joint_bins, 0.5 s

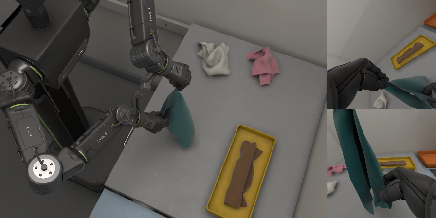R joints 89 45 -104 123 37 -47 131, 491 -16 1047, 2 72 -70, 97 -18 -16, 0, tips 13 35 103, 19 47 104, 5 46 104, -8 36 47, -18 35 43. L joints 139 5 -124 89 103 -75 83, 536 17 1228, -5 17 -98, -96 -27 0, 0, tips 12 -33 105, 22 -40 105, 4 -39 106, -9 -36 47, -18 -35 43. Torso joints 793. Base. Camera 737 -531 2172, -20 42 -88, 91 42 -1

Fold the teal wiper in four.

121 131 127 129 119 130 130 0 128 128 128 128 128 128 128 128 128 128 128 128 128 128 128 128 128 128 128 128 128 128 1 128 128 128 128 128 128 128 128 128 128 128 128 128 128 128 128 128 128 128
